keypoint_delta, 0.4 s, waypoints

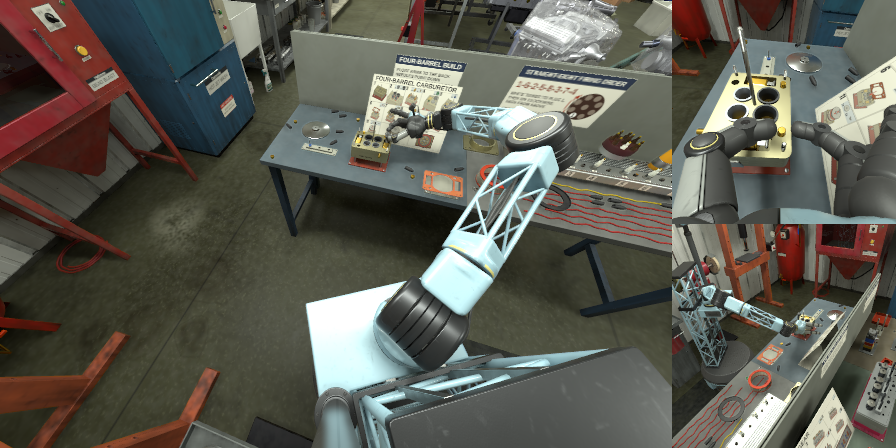R 244 662 948, -84 46 28, 30 -3 95, 17, tips 0 -21 158, 30 125 156, 0 19 161, -30 123 159. Base. Camera 1615, 0 84 54, 100 0 0

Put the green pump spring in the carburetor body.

R500496500t500500500i500501500m500500500r500502498 B500500500
